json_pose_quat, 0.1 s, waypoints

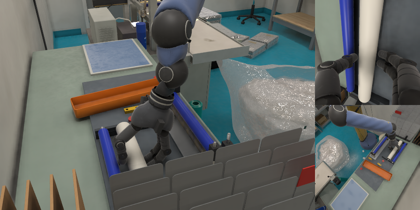R 802 -468 908, 37 -6 -93, -91 15 -38, 56, tips 0 -39 176, 15 39 178, -15 39 178. Base. Camera 1008 55 1442, -39 -74 -54, -88 47 -2
{"arm": {"position": [0.802, -0.468, 0.908], "rotation": [0.124, -0.635, 0.749, -0.147], "gripper": 0.056, "thumb": [0.000, -0.039, 0.176], "index": [0.015, 0.039, 0.178], "middle": [-0.015, 0.039, 0.178]}, "base": [0.000, 0.000, 0.000]}

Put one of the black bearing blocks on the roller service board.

{"arm": {"position": [0.783, -0.469, 0.949], "rotation": [0.124, -0.634, 0.749, -0.148], "gripper": 0.057, "thumb": [0.000, -0.040, 0.176], "middle": [-0.015, 0.040, 0.178]}, "base": [0.000, 0.000, -0.001]}
